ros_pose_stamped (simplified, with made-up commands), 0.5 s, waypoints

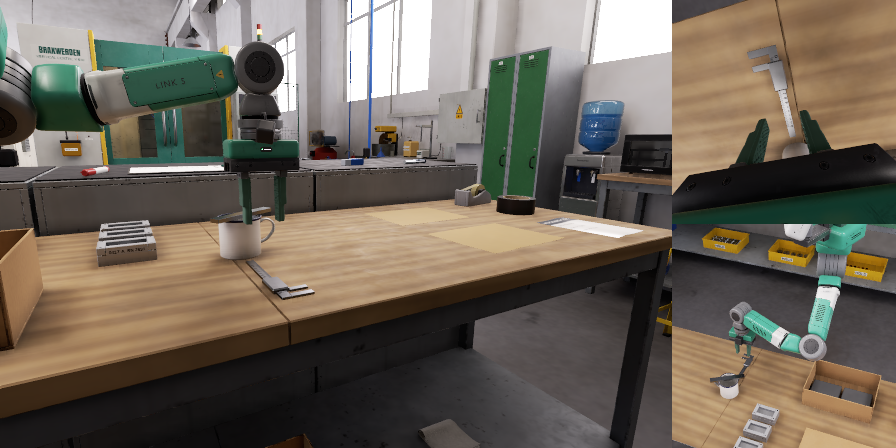R 298 -242 111, 0 0 -100, -32 95 0, 44. Base. Camera -351 -253 235, 96 -16 -21, -16 -99 0
pose: {position: {x: 0.2977, y: -0.2420, z: 0.1108}, orientation: {x: -0.162, y: 0.987, z: -0.001, w: 0.000}}
gripper: {position: 0.0435}
base: {forward: 0.0000, left: 0.0000, turn_left: 0.000}

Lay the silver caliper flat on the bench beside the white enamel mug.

finished: true
